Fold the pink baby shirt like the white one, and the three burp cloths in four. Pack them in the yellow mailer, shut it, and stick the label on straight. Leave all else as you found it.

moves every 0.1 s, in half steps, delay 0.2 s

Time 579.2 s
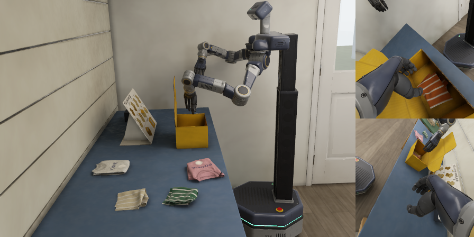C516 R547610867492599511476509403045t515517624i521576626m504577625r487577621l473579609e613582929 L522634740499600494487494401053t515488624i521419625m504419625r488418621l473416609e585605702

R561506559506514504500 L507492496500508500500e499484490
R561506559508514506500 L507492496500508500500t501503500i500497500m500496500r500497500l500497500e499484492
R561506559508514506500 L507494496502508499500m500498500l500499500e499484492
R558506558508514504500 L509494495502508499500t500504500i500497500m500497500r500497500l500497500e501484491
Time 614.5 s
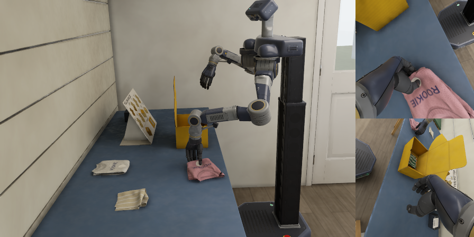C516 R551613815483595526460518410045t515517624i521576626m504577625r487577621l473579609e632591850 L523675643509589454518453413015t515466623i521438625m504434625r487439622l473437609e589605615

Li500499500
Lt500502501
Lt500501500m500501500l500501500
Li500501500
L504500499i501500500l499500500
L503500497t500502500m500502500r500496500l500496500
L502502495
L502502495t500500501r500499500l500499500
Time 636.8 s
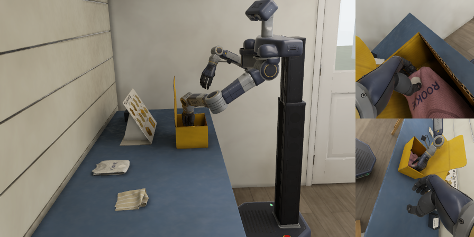C516 R551613815483595526460518410045t515517624i521576626m504577625r487577621l473579609e632591850 L518666755500600500498500400029t515475624i521431625m504431625r487430622l472429609e547603659

L504450494
L507432489t500503500i500497500m500497500r500497500l500497500
L506426481498500501500
L507426477497500503500t500504500i500496500m500496500r500496500l500496500e494470477
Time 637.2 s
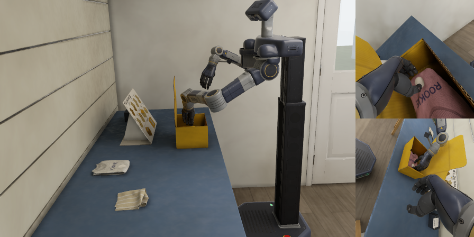C516 R551613815483595526460518410045t515517624i521576626m504577625r487577621l473579609e632591850 L518656754500600500498500400033t515477624i521429625m504429625r487428622l472427609e546599657

L506430468497500503500t500504500i500496500m500496500r500496500l500496500
L507436459497500503500t500504500i500496500m500496500r500496500l500496500
L510442450497500503500t500505500i500496500m500496500r500496500l500495500
L513450445497500503500i500497500m500497500r500497500
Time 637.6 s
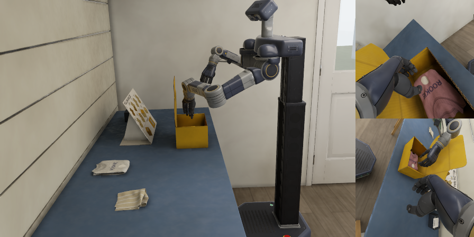C516 R551613815483595526460518410045t515517624i521576626m504577625r487577621l473579609e632591849 L519641747497600498498498400043t515482624i521424625m504424625r487423622l472422609e545592650

L513458439496500501500t500505500i500495500m500495500r500495500l500495500
L513466439496502501500
L509480459
L503494484498500501500
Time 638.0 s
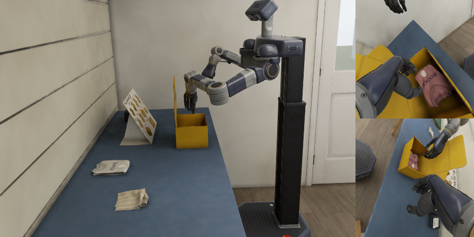C516 R551613815483595526460518410045t515517624i521576626m504577625r487577621l473579609e632591849 L521632734495600496498496400053t514487624i521419625m504419625r487418622l472416609e549587639

hold
L503500501
L502500495
L502500463498500501500
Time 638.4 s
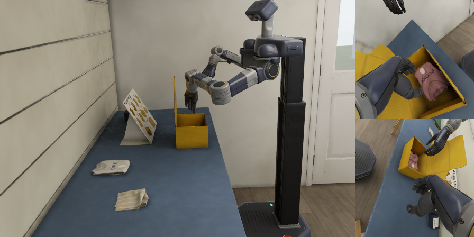C516 R551613815483595526460518410045t515517624i521576626m504577625r487577621l473579609e632591850 L522631733495600495498495400055t514488624i521418625m504418625r487417622l472415609e549587638

L502500432
L499498418496500501500
L497500418t501501500i500499500
L497500418496500501500
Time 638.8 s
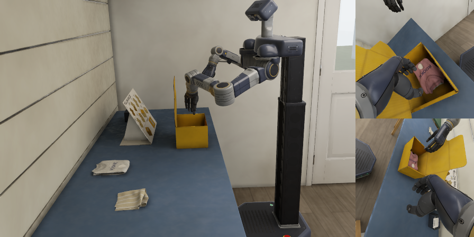C516 R551613815483595526460518410045t515517624i521576626m504577625r487577621l473579609e632591849 L522631723494600494498494400055t514488624i521418625m504418625r487417622l472415609e553587633

L495500419494500502500m500499500r500499500l501499500
L494500420494500500500
L492502420496500499500t500501500
L489502419496500501500
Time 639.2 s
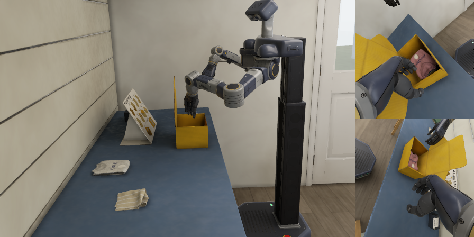C516 R551613815483595526460518410045t515517624i521576626m504577625r487577621l473579609e632591849 L520631703493599490498490401056t515489624i521417625m504417625r487417622l473415609e564586620

L489500419496500501500
L487500420494500502500
L485502420494500500500e525500485
L482504424
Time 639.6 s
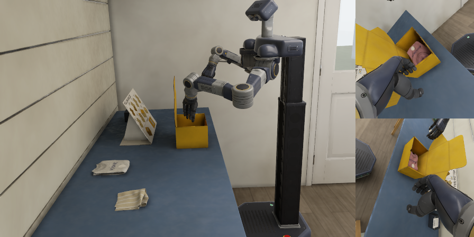C516 R551613815483595526460518410045t515517624i521576626m504577625r487577621l473579609e632591850 L517632685492599487499487401057t515489624i521417625m504417625r487417622l473414609e573586614

L478504425496500501500t500501500i500499500m500499500r500499500l500499500
L476504424494500502500
L472504425494500502500i500499500
L467504429494500502500
